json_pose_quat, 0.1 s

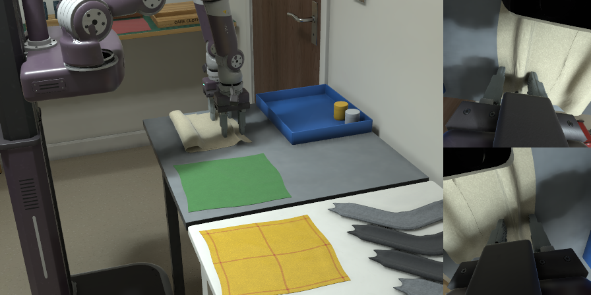R 445 -51 13, 0 1 -100, 100 1 0, 42. L 442 81 13, 0 0 -100, -100 0 0, 43. Base. Camera 21 -1671 766, 21 88 -43, 97 -25 -5
{"right": {"position": [0.445, -0.051, 0.013], "rotation": [0.001, -0.705, -0.710, -0.003], "gripper": 0.042}, "left": {"position": [0.442, 0.081, 0.013], "rotation": [0.000, -0.708, 0.706, -0.001], "gripper": 0.043}, "base": [0.000, 0.000, 0.000]}

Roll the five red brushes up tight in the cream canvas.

{"right": {"position": [0.440, -0.051, 0.011], "rotation": [0.003, -0.705, -0.710, 0.002], "gripper": 0.037}, "left": {"position": [0.437, 0.081, 0.010], "rotation": [-0.004, -0.708, 0.706, 0.001], "gripper": 0.038}}
